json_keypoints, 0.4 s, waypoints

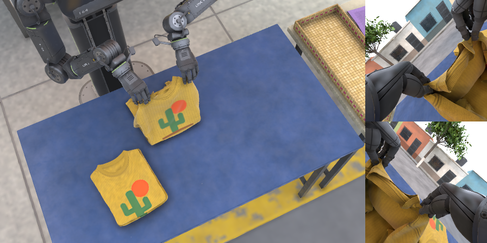R 470 -17 1002, 37 8 -93, 90 20 38, 0, tips 13 33 106, 18 46 107, 2 46 107, -9 35 99, -23 40 92. L 473 141 993, 32 -7 -95, -93 20 -32, 0, tips 12 -33 105, 19 -43 106, 4 -42 106, -11 -38 102, -23 -40 92. Base. Camera 1172 -218 2268, -40 19 -90, 50 87 -4
{"right": {"points": [425.9, -26.9, 1113.3, 461.2, -18.8, 998.4, 479.3, -14.8, 1006.0], "thumb": [13.0, 33.2, 106.0], "index": [18.4, 45.6, 106.5], "middle": [2.5, 45.7, 106.9], "ring": [-9.0, 34.6, 99.4], "little": [-23.2, 40.1, 91.7]}, "left": {"points": [435.4, 148.7, 1106.9, 464.0, 142.8, 990.1, 482.5, 138.9, 996.5], "thumb": [12.4, -32.7, 104.8], "index": [18.8, -42.6, 105.7], "middle": [4.0, -41.8, 105.6], "ring": [-10.6, -38.3, 101.7], "little": [-23.3, -39.8, 91.8]}, "base": [0.0, 0.0, 0.000]}

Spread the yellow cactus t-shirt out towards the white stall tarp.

{"right": {"points": [428.5, -27.6, 1115.2, 465.0, -19.3, 1000.8, 483.0, -15.3, 1008.5], "thumb": [20.3, 81.8, 74.4], "index": [15.1, 17.5, 91.2], "middle": [4.2, 28.7, 98.2], "little": [-23.1, 40.0, 91.7]}, "left": {"points": [438.3, 149.3, 1109.0, 467.4, 143.3, 992.3, 485.9, 139.4, 998.8], "thumb": [19.9, -75.7, 74.8], "index": [13.7, -15.4, 89.6], "middle": [4.2, -28.6, 97.5], "ring": [-10.5, -38.6, 102.1], "little": [-23.2, -40.1, 91.8]}, "base": [-0.1, 0.2, 0.000]}
